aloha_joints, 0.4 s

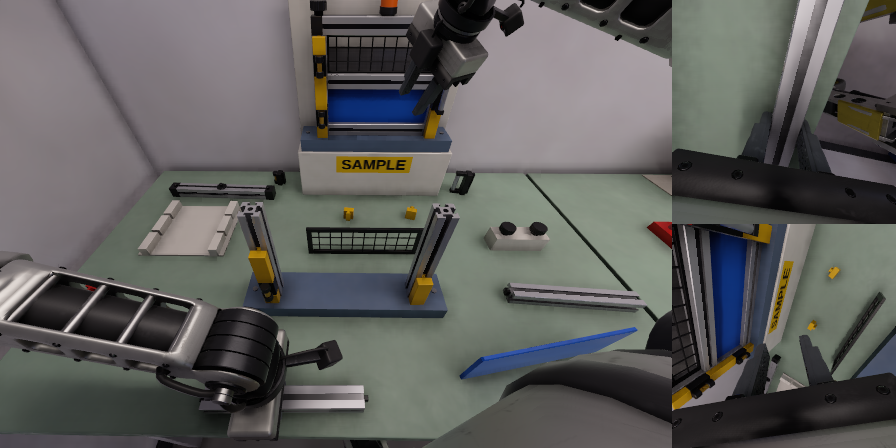R joints 117 66 -96 100 -92 83 117, 508 -341 316, 47 0 -88, -88 -12 -46, 37. L joints 84 12 -115 126 -111 73 6, 232 19 19, 0 0 -100, -93 37 0, 30. Torso joints 404. Base. Head -22 45. Camera 115 -31 479, 65 -27 -71, -38 -92 0
[1.474, 0.216, -2.007, 2.198, -1.931, 1.266, 0.105, 0.27, 2.036, 1.153, -1.682, 1.749, -1.599, 1.443, 2.050, 0.34, 0.404, 0.000, 0.000, 0.000, -0.391, 0.784]

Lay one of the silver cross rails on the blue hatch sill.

[1.511, 0.225, -1.964, 2.226, -1.877, 1.290, 0.103, 0.00, 2.036, 1.154, -1.681, 1.751, -1.599, 1.444, 2.050, 0.34, 0.404, 0.000, 0.000, 0.000, -0.391, 0.784]
